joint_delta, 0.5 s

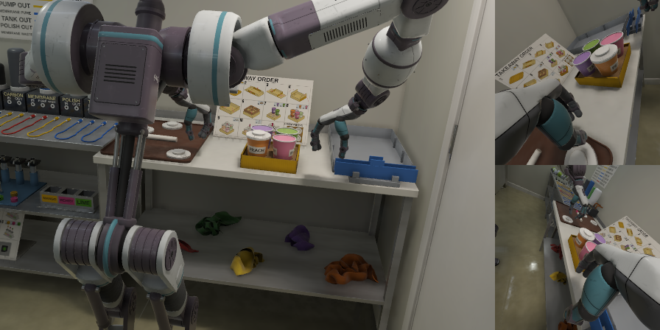R joints 27 118 -42 117 -18 30 87, 446 -517 943, -1 0 -100, 58 81 0, 82, tips 21 7 153, 30 109 155, 6 109 155. L joints 93 41 -86 123 45 -61 45, 601 -28 899, 2 -1 -100, -74 68 -2, 31, tips 22 -29 153, 30 -79 154, 6 -81 154. Torso joints 466. Base. Camera -1121 -403 1452, 93 10 -35, 13 -99 6

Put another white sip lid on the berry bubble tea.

R500500500500500500500501t500500500i500500500m500500500 L500500500500500500500484t499491500i500508500m500510500 B500500500
